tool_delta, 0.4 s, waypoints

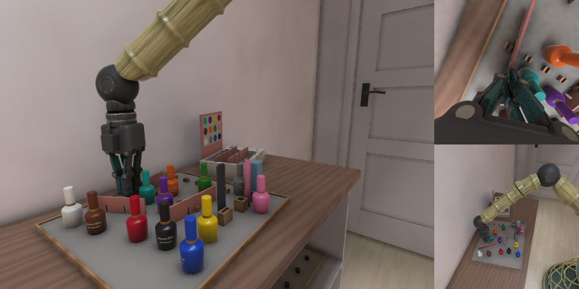R -214 205 521, 0 100 0, 92 0 -40, 4. Camera 256, -1 21 98, 100 3 0

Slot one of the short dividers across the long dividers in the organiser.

R500500491500500500496
